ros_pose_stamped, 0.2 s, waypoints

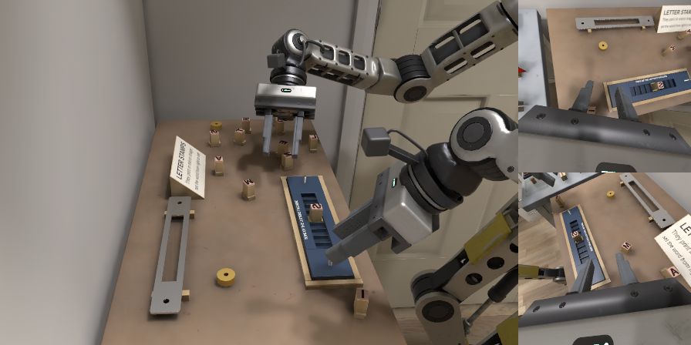R 517 -9 78, 0 75 -66, 100 -1 0, 40. L 419 263 99, 62 -12 -77, -18 -98 0, 40. Base. Camera 473 725 468, 10 -85 -51, -99 -13 2
right_pose: {position: {x: 0.5174, y: -0.0087, z: 0.0779}, orientation: {x: -0.648, y: -0.642, z: -0.290, w: 0.290}}
right_gripper: {position: 0.0402}
left_pose: {position: {x: 0.4194, y: 0.2628, z: 0.0994}, orientation: {x: 0.937, y: -0.086, z: 0.336, w: 0.032}}
left_gripper: {position: 0.0402}
base: {forward: 0.0000, left: 0.0000, turn_left: 0.000}

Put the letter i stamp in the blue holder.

right_pose: {position: {x: 0.5497, y: -0.0574, z: 0.0759}, orientation: {x: -0.681, y: -0.609, z: -0.302, w: 0.271}}
left_pose: {position: {x: 0.3967, y: 0.2811, z: 0.0756}, orientation: {x: 0.944, y: -0.033, z: 0.329, w: 0.012}}
base: {forward: 0.0002, left: 0.0001, turn_left: 0.000}
